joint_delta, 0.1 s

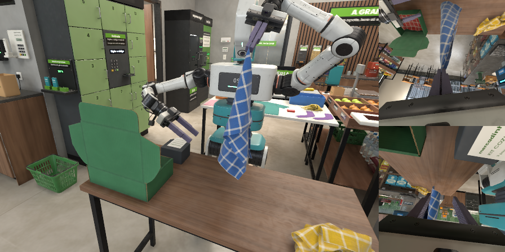R joints 49 66 -54 110 125 -61 -65, 408 -129 177, -2 85 -53, -100 -2 0, 71. L joints 134 32 -71 101 94 -99 82, 444 86 560, 73 -17 -67, -2 97 -26, 2. Torso joints 403. Base. Camera 1186 205 558, -85 -38 -36, -42 91 2

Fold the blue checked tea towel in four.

L500500500500500500500502 B500500500
